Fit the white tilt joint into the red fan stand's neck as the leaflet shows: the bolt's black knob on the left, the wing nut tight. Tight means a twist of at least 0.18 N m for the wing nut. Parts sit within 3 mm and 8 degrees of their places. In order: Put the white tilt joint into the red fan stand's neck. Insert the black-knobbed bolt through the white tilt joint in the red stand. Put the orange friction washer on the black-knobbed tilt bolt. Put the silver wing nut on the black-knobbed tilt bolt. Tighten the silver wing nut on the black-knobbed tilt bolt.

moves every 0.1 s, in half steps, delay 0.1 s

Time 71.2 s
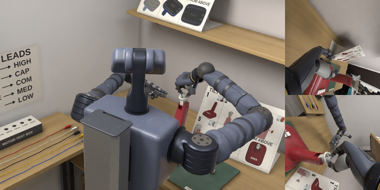C528 R558700633520588544412496548008t515531624i515562625m507545562r490543556l478542551e614674539 L535722675573500431452429449042t515482624i523425625m506425625r490460566l478461560e457705621

R500512500
R500510500t500506499i501494499
R500506500t500502500i500498500
Rt500499500i500501500
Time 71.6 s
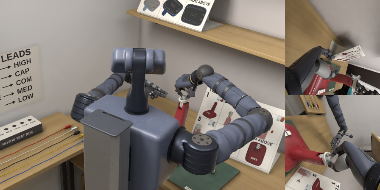C528 R558703633521587544412497548008t515531624i515563625m507545562r490543556l478542551e614675539 L535722675573500431452429449042t515482624i523425625m506425625r490460566l478461560e457705621

Rt500498500i500502500
Rt500497500i500503500
Rt500496500i500504500
Rt501493500i500507500m500499505r500498504l500499504
Rm500499506r500499504l500499503
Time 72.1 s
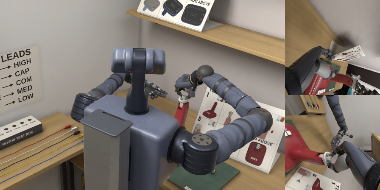C528 R558703633521587544412497548013t514527624i515566625m507545562r490543556l478542551e614675539 L535722675573500431452429449042t515482624i523425625m506425625r490460566l478461560e457705621

Rt500496500i500504500m500500506r500498507l501498505
Rt500498500m500500506l500500503
Rm500500505r500500503l500500503
Rm500499504r500500502l500500502
